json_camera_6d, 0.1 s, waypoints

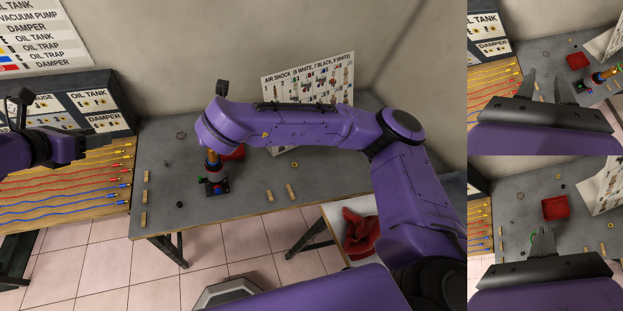R -41 -49 534, -13 -1 99, 98 -16 13, 2. L -325 -46 489, 23 -23 94, 95 24 -18, 39. Base. Camera 652, 0 -60 -80
{"right": {"position": [-0.041, -0.049, 0.534], "rotation": [-0.158, -0.987, -0.028, 0.979, -0.160, 0.125], "gripper": 0.002}, "left": {"position": [-0.325, -0.046, 0.489], "rotation": [0.182, -0.943, -0.279, 0.955, 0.237, -0.179], "gripper": 0.039}, "base": [0.000, 0.000, 0.000]}

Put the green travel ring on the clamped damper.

{"right": {"position": [-0.041, -0.050, 0.534], "rotation": [-0.158, -0.987, -0.028, 0.979, -0.161, 0.124], "gripper": 0.017}, "left": {"position": [-0.325, -0.046, 0.489], "rotation": [0.182, -0.943, -0.279, 0.955, 0.237, -0.179], "gripper": 0.039}, "base": [0.000, 0.000, 0.000]}
